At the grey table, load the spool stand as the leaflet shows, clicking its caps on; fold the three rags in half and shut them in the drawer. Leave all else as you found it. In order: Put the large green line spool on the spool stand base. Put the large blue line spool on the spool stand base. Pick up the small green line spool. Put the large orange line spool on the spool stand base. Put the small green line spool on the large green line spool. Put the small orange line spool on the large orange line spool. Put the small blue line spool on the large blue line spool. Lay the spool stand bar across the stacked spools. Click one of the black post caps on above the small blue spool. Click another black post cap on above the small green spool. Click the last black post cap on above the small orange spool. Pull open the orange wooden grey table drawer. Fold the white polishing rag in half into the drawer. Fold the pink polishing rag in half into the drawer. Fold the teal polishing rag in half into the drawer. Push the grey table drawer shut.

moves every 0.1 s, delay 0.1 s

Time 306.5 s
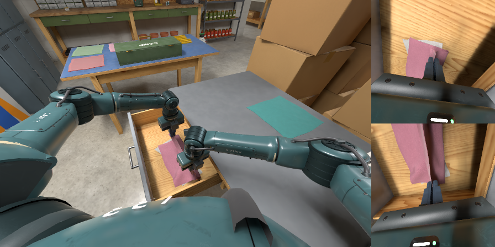C546 R506639317496600506587500549003e575567287 L484640363500600501587500549002e425560322 E518546

R487510494 L489509495
R487510494500501500500 L489510495500501500500
R488510494 L490511495
R489512495 L490512495
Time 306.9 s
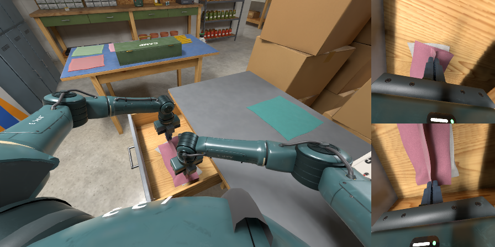C546 R500643315497600506588500547003e570570286 L479644361500600501588500547002e421562320 E518546

R491513495 L492513495
R494513496 L493514496
R496513498 L496513498
R499513500 L498512500
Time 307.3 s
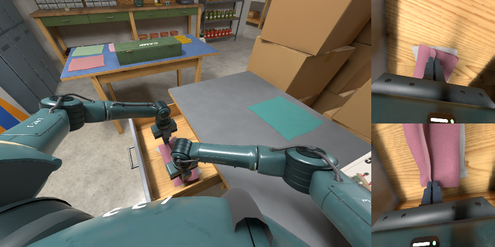C546 R497647313497600506588500547003e567572286 L476649359500600501588500547002e420563319 E518546

R502512501 L501512501
R503511501 L503512501
R502507500 L503507501
R501503500
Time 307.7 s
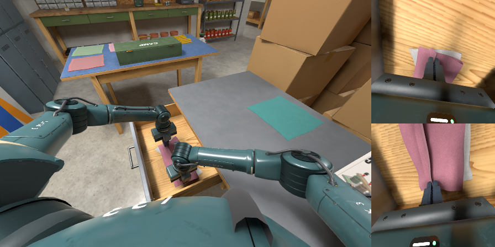C546 R497653313497600506588500547003e566575285 L476654359500600501588500547002e422566319 E518546

hold
hold
R499501500500500500510 L499501499500500500510
R498502499 L498501499
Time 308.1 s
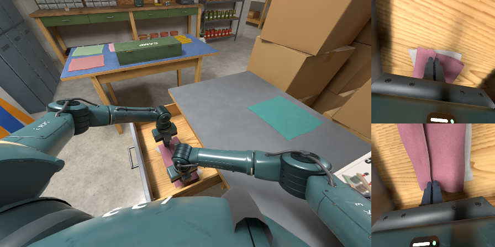C546 R497653313497600506588500547003e566575284 L477655359500600501588500547003e422566319 E518546

R497502498 L496501499
R496501498500500500506 L496500499500500500506
R496500498 L496500498
R496500498500500500507 L497500498500500500507
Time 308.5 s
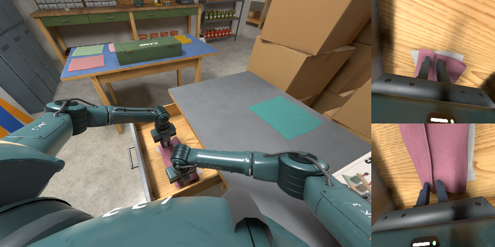C546 R496654313497600506588500547019e565575284 L475655359500600501588500547018e421566319 E518546

R496500498 L497500498
R496500499500500500507 L497500498500500500506
R496500499 L496500498
R497500498 L496500499
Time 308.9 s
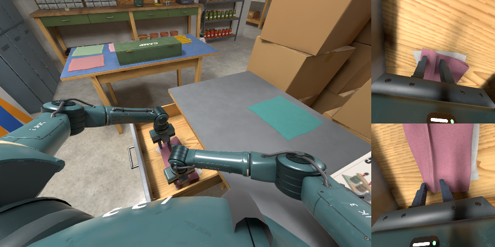C546 R494654312497600506588500547033e564576284 L474655358500600501588500547031e419566318 E518546

R498500499
hold
hold
hold
R500490500 L500494500
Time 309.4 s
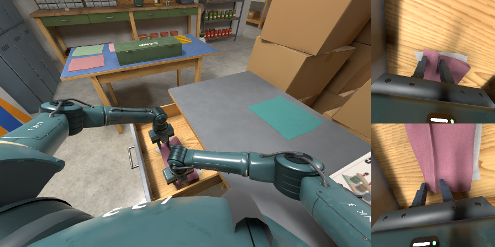C546 R494654312497600506588500547033e563576284 L473655358500600501588500547031e419566318 E518546

R500479500 L500487500
R500472500 L500482500
R500472500 L500481499e494488502
R500472500 L499479500
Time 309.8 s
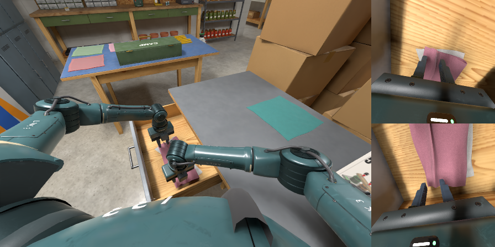C546 R494644312497600506588500547033e566571286 L473649358500600501588500547031e417562318 E518546

R500471500 L500478500500500500504
R500471500500501500500 L501478501
R501471500500502500508 L502478502
R504470503501505500500 L503478503
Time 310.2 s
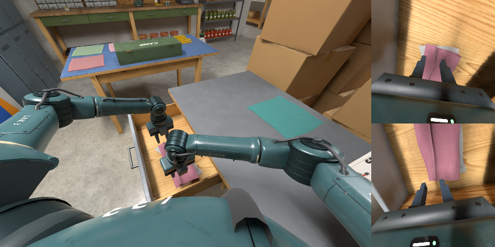C546 R494632312496600506589500546035e568566289 L473639358500600501588500547035e415558318 E518546

R508469505502508499512 L504479505499500500505
R514468508502510499500 L505480507
R520467511503511499507 L505482508
R526468515503511499500 L506484507
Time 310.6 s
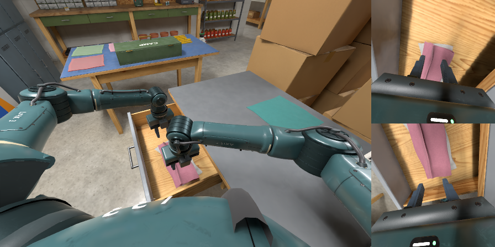C546 R500618315499599510594498534054e573559290 L475631361500600500588500547040e415555320 E518546

R528471516503511499507 L505487506
R530477517503512499500 L503492504
R530484516503512499506 L501497502
R530489516503513499500
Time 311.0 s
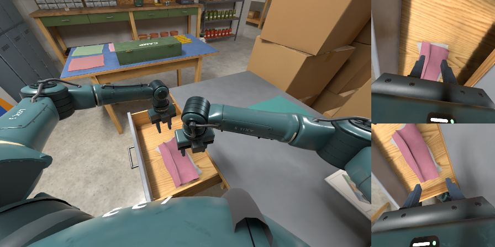C546 R511609322502599515598495517067e582553289 L476627362500600500588500547040e417554321 E518546

R530494517503513499507 L500500500
R531496517504514499500
R534496518504515499507
R535496518504515499500
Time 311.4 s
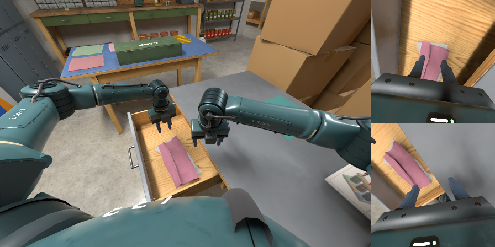C546 R523606328506598518600494500079e587552287 L477627362500600500588500547040e417554321 E518546

R536497519504514499506
R536497520504514499500
R537497520504515499507
R538498520504515499500
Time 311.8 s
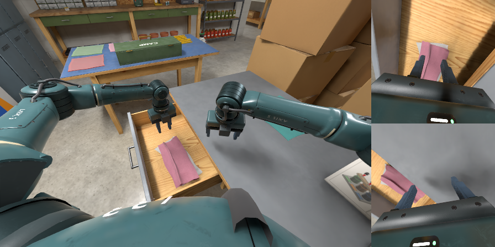C546 R539605337512597522597493476094e596550283 L476627362500600500588500547040e417554321 E518546

R538498520504514499507
R538498520504514499500
R537498519504514499506
R537499519504514498500
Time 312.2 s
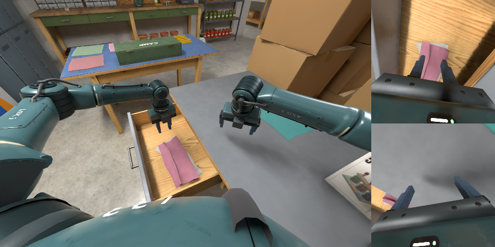C546 R553604344517595524591494459106e599550281 L476627362500600500588500547040e417554321 E518546

R536499518504514498503
R535500518503513499500
R534500518503512499500
R533501518503510499500
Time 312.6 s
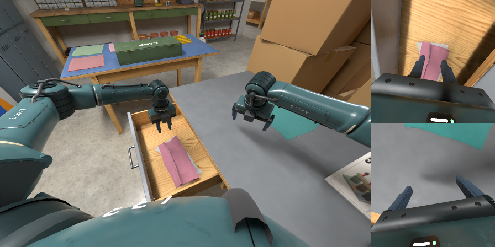C546 R568604352524594525581495442110e602549280 L476627362500600500588500547040e417554321 E518546

R532502517503509499500
R531504516503509499500
R530505516503508499500
R529505516502508500500
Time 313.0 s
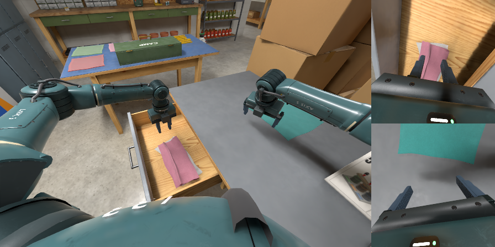C546 R583606360529592525571497430110e602550280 L476627362500600500588500547040e417554321 E518546

R528506515502508500500
R527507514502508499500
R527507514502507499500
R525506514502507499500
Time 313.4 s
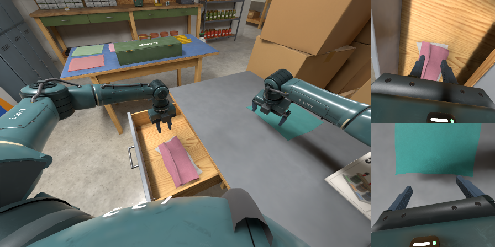C546 R593608365532592524564498423110e600550281 L476627362500600500588500547040e417554321 E518546

R524506514502507499500
R523506513502506499500
R521505511502505499500
R512503507502503500500
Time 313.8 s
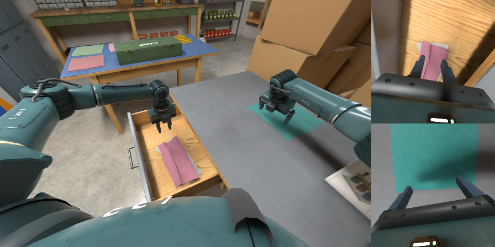C546 R604611371535591523556500417110e593551285 L476627362500600500588500547040e417554321 E518546

R504501503501502500500
hold
hold
R501503500
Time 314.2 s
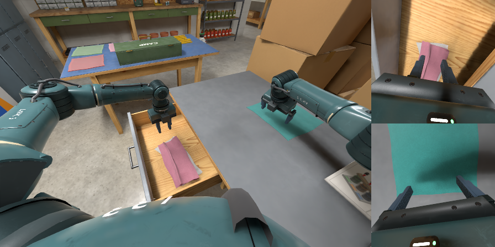C546 R604611372535591523554500416110e592551285 L476627362500600500588500547040e417554321 E518546

R502507500500499500500
R502510500
R501511501
R501511500500500499500
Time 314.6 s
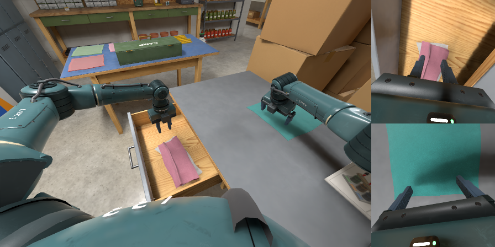C546 R605614372535591523555500416110e591552285 L476627362500600500588500547040e417554321 E518546

R500511500
R500510500
R500509500
R500505500
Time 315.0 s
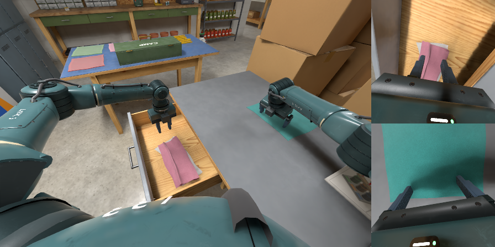C546 R605618372536590523555500416110e589555286 L476627362500600500588500547040e417554321 E518546

hold
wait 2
R495502498
R490503496
R484503494
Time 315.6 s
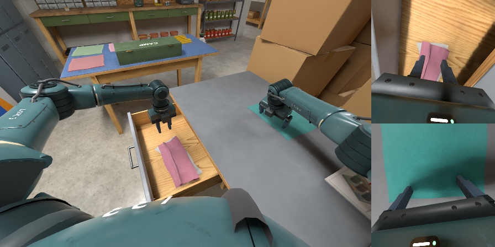C546 R605619372536590524555500416110e589555286 L476627362500600500588500547040e417554321 E518546

R481503493
R477503492
R475503491
R473503490
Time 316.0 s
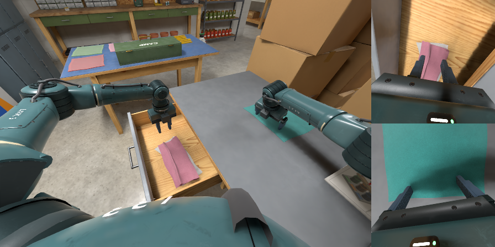C546 R599619370537590524555500416110e592555284 L476627362500600500588500547040e417554321 E518546

R471503489
R469503489
R468503488
R466503487
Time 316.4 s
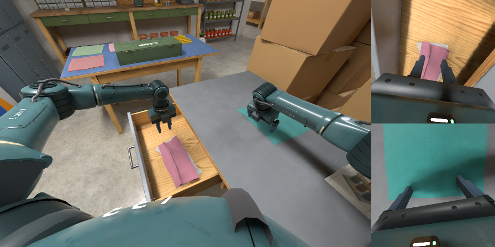C546 R586619365537590524555500416110e594556283 L476627362500600500588500547040e417554321 E518546

R465503487
R464503487
R464503487
R464503487
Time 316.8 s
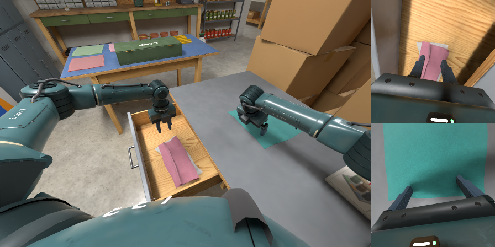C546 R573619360537590524555500416110e592557284 L476627362500600500588500547040e417554321 E518546

R464503486
R465503486
R466503487
R468503488
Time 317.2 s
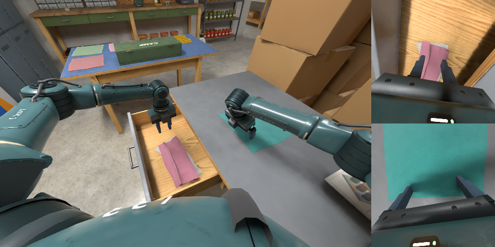C546 R560619355537590524555500416110e588558286 L476627362500600500588500547040e417554321 E518546

R469503488
R472503489
R473503490
R476503491
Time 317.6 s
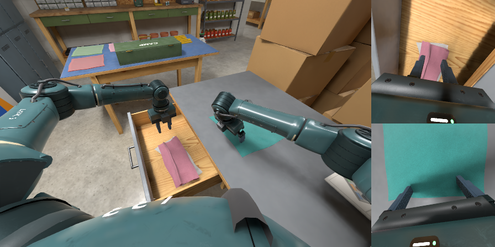C546 R551619351537590524555500416110e584559287 L476627362500600500588500547040e417554321 E518546

R478503491
R481503492
R483503493499499502500
R489503496
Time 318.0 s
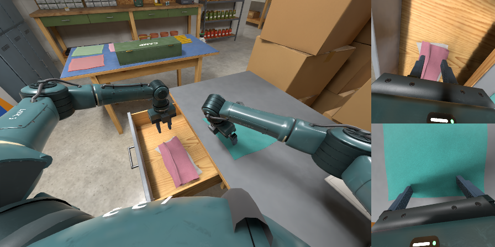C546 R543619348537590524555500416110e580560288 L476627362500600500588500547040e417554321 E518546

hold
R497503499500500501500
hold
hold
R497494497498497502500 L501494501
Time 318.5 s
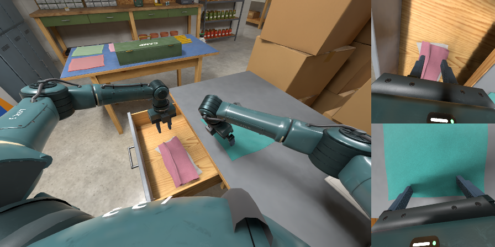C546 R541619348537590524555500417110e579560288 L476627362500600500588500547040e417554321 E518546

R497485496497493502495 L502488501
R500483496497491501500 L503483502
R502490495497491501496 L504483502
R502494495497490501500 L506484502
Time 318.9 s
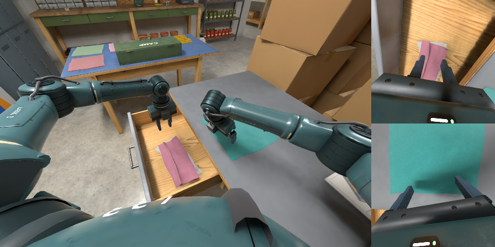C546 R540614346532592524564497423101e583557288 L478621363500600500588500547040e417552321 E518546

R502495494496489502495 L507485502
R502495493496488502500 L508486503e506491504
R504495493496488501494 L509487503
R504496492496488501500 L510489503
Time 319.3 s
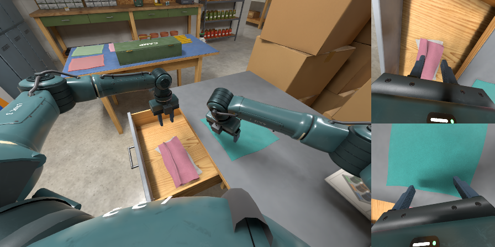C546 R541612343527593524575495434092e587556286 L480616364500600500588500547040e418550322 E518546

R504497491496487501494 L512491504
R503497491495487501500 L516492505
R504497491495487501494 L519492505
R505498491495486501500 L520493505
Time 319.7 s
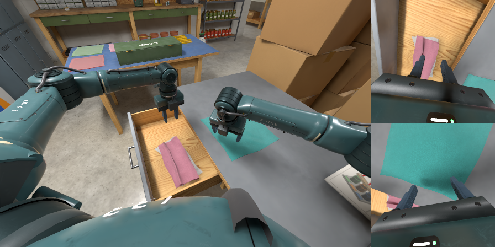C546 R543610339521595522587492451078e593554284 L487612366500600500588500547040e425548325 E518546

R505499490495486501494 L522494505
R504500490495486502500 L524495505
R504500491495485502495 L524496505
R503501491495485501500 L523498504500501500500
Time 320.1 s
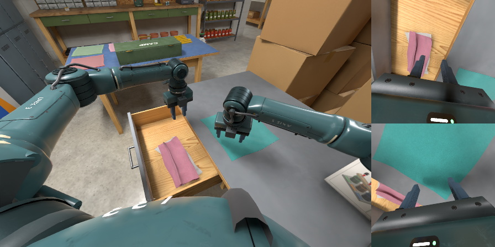C546 R545610335514597519595492471067e598554281 L497610368500600500588500547040e434548327 E518546

R503500492495486501496 L522499504
R503501492495486501500 L521500503
R504500492495486501496 L521500503501501500500
R504501492495486501500 L521501502
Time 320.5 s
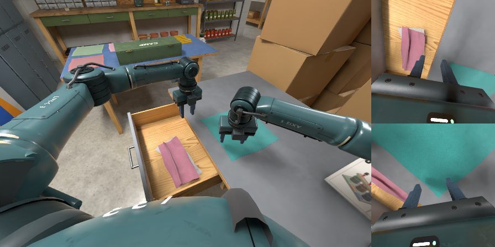C546 R546610332510598515599492489059e601553280 L504610369500600500589500546040e441548328 E518546

R503500492495486502496 L521500502500501500500
R503501493496486502500 L521501502
R503501493496487501496 L521501502500501500500
R503501493496488501500 L520501501
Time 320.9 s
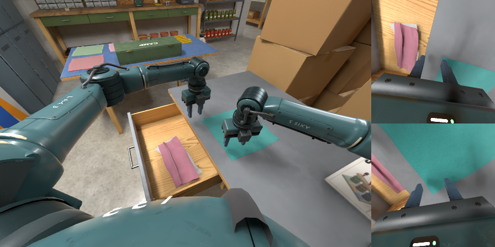C546 R547610329505599510599494510051e604553278 L513610370499600500589500545040e450548329 E518546

R503501493496488501496 L519501500500501499500
R503501494496488501500 L518501500
R502502495496488501500 L517501500e519497499
R503502495496490501500 L517502500500501500500
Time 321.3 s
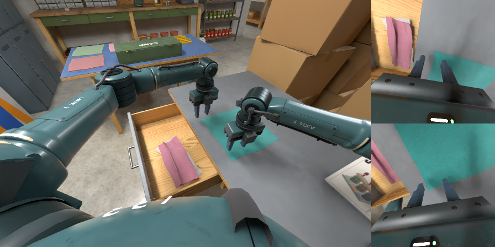C546 R549611326502600504596497529047e606553276 L522610370500600500590500544040e460548328 E518546

R503502495496490501495 L516502500
R502502495497491501500 L515502499
R502502496497492500500 L513501500
R501501497498495500500 L508501500
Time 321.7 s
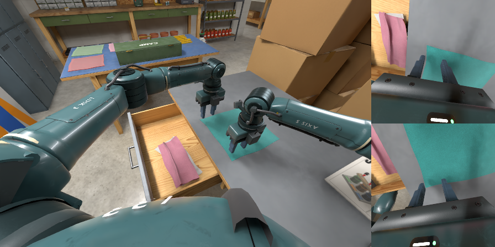C546 R550612324500600499591500541042e607553276 L528611370500600500590500543040e467548327 E518546

hold
hold
hold
R501503501 L500503501
R501506502 L500506501
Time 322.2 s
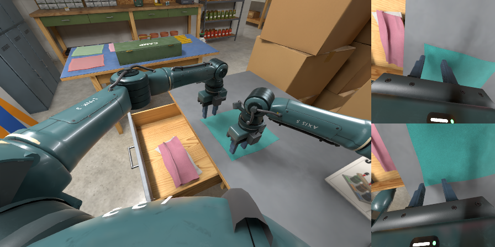C546 R550612324500600499590500543042e607553276 L529611370500600500590500543040e468548327 E518546

R501508502501500500500 L501509501
R501509502 L501509501
R501509501 L501510501
R501510501 L500511501
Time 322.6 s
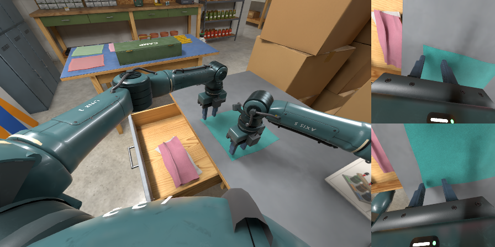C546 R550615325500600500590500543042e606555275 L529614371500600500590500543040e469551326 E518546

R500509501501500501500 L500511501
R500509500e500500500 L500510500
R500508500 L501509500
R500507500 L500508500
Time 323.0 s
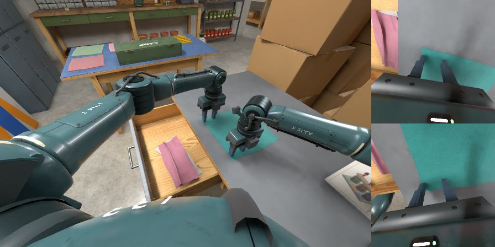C546 R550619325499600500590500543042e606555275 L529618371500600500590500543040e470552325 E518546

hold
R500503500500500500497
hold
hold
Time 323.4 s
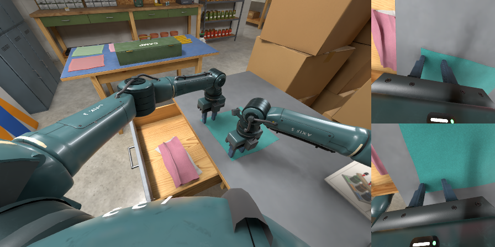C546 R550620325500600501590500543040e606556275 L529620371500600500590500543040e471553325 E518546

hold
hold
R500503500500500500496 L500502500500500500494
hold
hold
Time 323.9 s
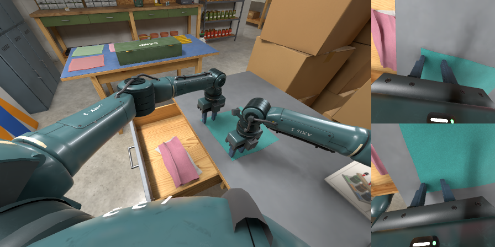C546 R550620325500600501590500543036e606556275 L529620371500600501590499543036e471553325 E518546

hold
R500503500499500500494 L500502500499500500495
hold
hold
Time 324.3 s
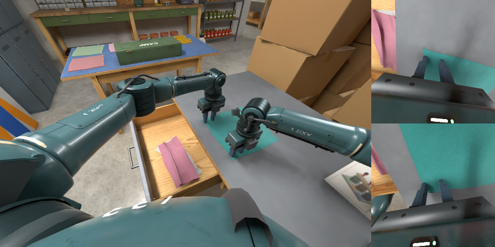C546 R550620325500600500590500543031e606556275 L529620371500600500590500543030e471553325 E518546

hold
R500503500500500500494 L500502500500500500495
hold
hold
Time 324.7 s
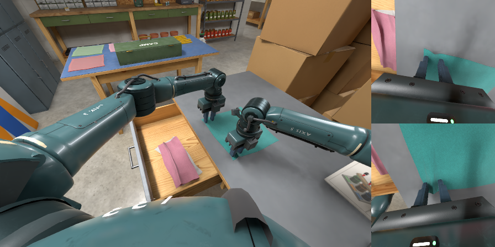C546 R550620325500600500590500543025e606556275 L529620371500600500590499543025e471553325 E518546

hold
R500503500500500500495 L499502500500500500494
hold
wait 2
R501503500500500500494 L500502500499500501495
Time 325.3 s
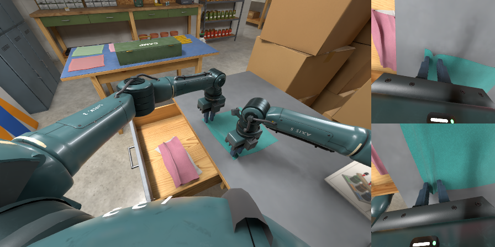C546 R550620325500600500590500543021e606556275 L529620371501600501590499543020e470553325 E518546

hold
hold
L499502500500500500500
R501503500500500500495 L499502500500500500495
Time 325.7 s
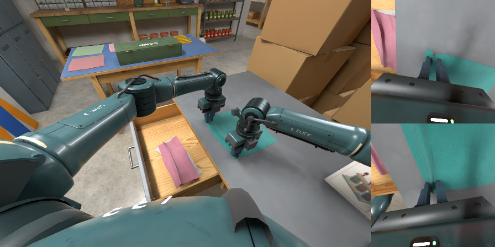C546 R550620325500600500590500544015e606556275 L529620371500600500590500543015e471553325 E518546

hold
hold
hold
R500503500499500500497 L500502500500500500496
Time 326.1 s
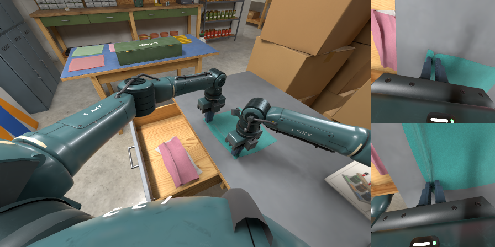C546 R550620325500600501590500544010e606556275 L529620371500600500590500543011e471553325 E518546

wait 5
R500500500 L500501500
hold
hold
hold
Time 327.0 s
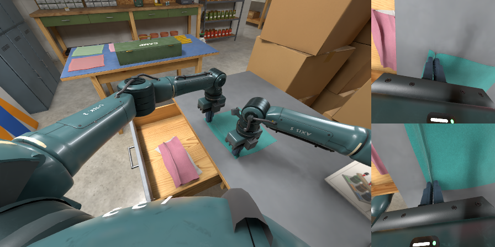C546 R550620325500600500590500544005e606555275 L529620371500600500590500543004e471553325 E518546

hold
R500501501500500500495 L500501500500500500495
hold
hold
hold
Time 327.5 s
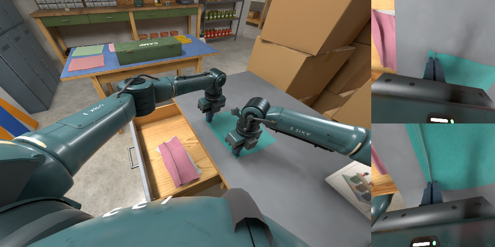C546 R550620325500600500590500544003e606556275 L529620371500600500590500543002e471553325 E518546

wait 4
R499492500 L498492500
R498483499 L497483500
R496476499 L495476500
R495476498 L494476499
